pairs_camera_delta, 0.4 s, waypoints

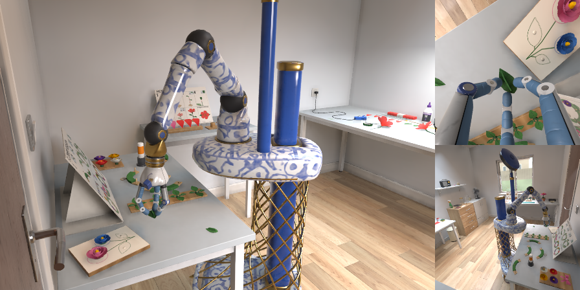R -208 209 1038, -7 98 19, -85 -16 50, 24, tips 0 -19 146, 17 10 146, -18 10 146. Base. Camera 595, 0 -95 -30

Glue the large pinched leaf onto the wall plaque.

position x=-65 y=+31 z=-78 rotation rx=+5.2 ry=+21.4 rz=+1.1 grip=-3 thumb thumb_x=+0 thumb_y=+1 thumb_z=+0 index index_x=-2 index_y=-1 index_z=+0 middle middle_x=+2 middle_y=+0 middle_z=-1 | base forward=+0 left=+0 turn_left=+0.0
